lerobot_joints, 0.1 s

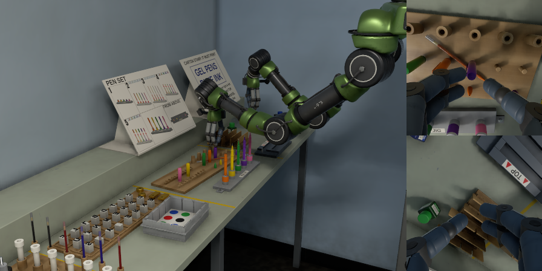R joints 1 35 101 -28 -103 -149, 644 -277 1023, 0 0 -100, -69 72 0, 14, tips 0 -16 146, 12 15 147, -12 16 147. L joints -11 43 69 41 -104 109, 682 33 940, 0 0 -100, -10 -100 0, 20, tips 0 19 146, 12 -18 147, -12 -18 147. Torso joints 575. Base. Camera -95 1711 1545, 42 -85 -30, -90 -44 0
{"right_j1.pos": 0.6, "right_j2.pos": 34.5, "right_j3.pos": 101.2, "right_j4.pos": -28.1, "right_j5.pos": -103.3, "right_j6.pos": -149.2, "right_grip.pos": 11, "right_thumb_x.pos": 0.0, "right_thumb_y.pos": -16.3, "right_thumb_z.pos": 145.9, "right_index_x.pos": 11.5, "right_index_y.pos": 14.8, "right_index_z.pos": 146.7, "right_middle_x.pos": -11.5, "right_middle_y.pos": 15.5, "right_middle_z.pos": 147.1, "left_j1.pos": -11.0, "left_j2.pos": 43.5, "left_j3.pos": 68.9, "left_j4.pos": 41.0, "left_j5.pos": -103.5, "left_j6.pos": 108.6, "left_grip.pos": 16, "left_thumb_x.pos": 0.0, "left_thumb_y.pos": 19.3, "left_thumb_z.pos": 145.7, "left_index_x.pos": 11.5, "left_index_y.pos": -17.8, "left_index_z.pos": 146.7, "left_middle_x.pos": -11.5, "left_middle_y.pos": -18.4, "left_middle_z.pos": 146.7, "t1.pos": 575.0, "forward.pos": 0.0, "left.pos": 0.0, "turn_left.pos": 0.0}

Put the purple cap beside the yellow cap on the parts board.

{"right_j1.pos": 0.6, "right_j2.pos": 34.5, "right_j3.pos": 101.3, "right_j4.pos": -28.1, "right_j5.pos": -103.3, "right_j6.pos": -149.2, "right_grip.pos": 12, "right_thumb_x.pos": 0.0, "right_thumb_y.pos": -16.4, "right_thumb_z.pos": 146.1, "right_index_x.pos": 11.5, "right_index_y.pos": 15.4, "right_index_z.pos": 146.7, "right_middle_x.pos": -11.5, "right_middle_y.pos": 15.2, "right_middle_z.pos": 147.1, "left_j1.pos": -11.0, "left_j2.pos": 43.2, "left_j3.pos": 68.7, "left_j4.pos": 41.0, "left_j5.pos": -103.2, "left_j6.pos": 108.2, "left_grip.pos": 16, "left_thumb_x.pos": 0.0, "left_thumb_y.pos": 19.5, "left_thumb_z.pos": 145.6, "left_index_x.pos": 11.5, "left_index_y.pos": -18.0, "left_index_z.pos": 146.8, "left_middle_x.pos": -11.5, "left_middle_y.pos": -18.4, "left_middle_z.pos": 146.9, "t1.pos": 575.0, "forward.pos": 0.1, "left.pos": 0.0, "turn_left.pos": 0.0}
